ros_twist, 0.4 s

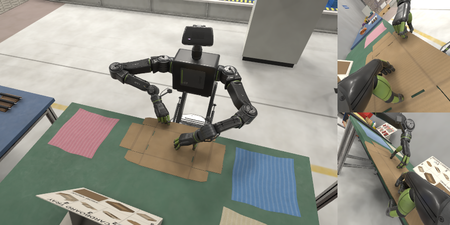R 396 -84 -6, 26 22 -94, 70 63 34, 25, tips 16 19 106, 17 75 108, 6 44 74, -10 40 66, -22 39 60. L 538 81 17, 0 0 -100, 0 100 0, 73, tips 15 -3 125, 21 -90 126, 4 -92 125, -12 -93 122, -26 -90 109. Base. Camera 1198 216 1014, -64 -23 -73, -31 95 -2

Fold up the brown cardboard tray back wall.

right_twist: {linear: {x: 0.024, y: 0.000, z: 0.004}, angular: {x: 0.00, y: 0.00, z: 0.00}}
right_gripper: {position: 0.025}
right_thumb: {thumb_x: 0.000, thumb_y: 0.000, thumb_z: 0.000}
right_index: {index_x: 0.000, index_y: 0.000, index_z: 0.000}
right_middle: {middle_x: 0.000, middle_y: 0.000, middle_z: 0.000}
right_ring: {ring_x: 0.000, ring_y: 0.000, ring_z: 0.000}
right_little: {little_x: 0.000, little_y: 0.000, little_z: 0.000}
left_twist: {linear: {x: 0.000, y: 0.000, z: 0.000}, angular: {x: 0.00, y: 0.00, z: 0.00}}
left_gripper: {position: 0.074}
left_thumb: {thumb_x: 0.000, thumb_y: 0.000, thumb_z: 0.000}
left_index: {index_x: 0.000, index_y: 0.000, index_z: 0.000}
left_middle: {middle_x: 0.000, middle_y: 0.000, middle_z: 0.000}
left_ring: {ring_x: 0.000, ring_y: 0.000, ring_z: 0.000}
left_little: {little_x: 0.000, little_y: 0.000, little_z: 0.000}
cmd_vel: {linear: {x: 0.000, y: 0.000}, angular: {z: 0.000}}
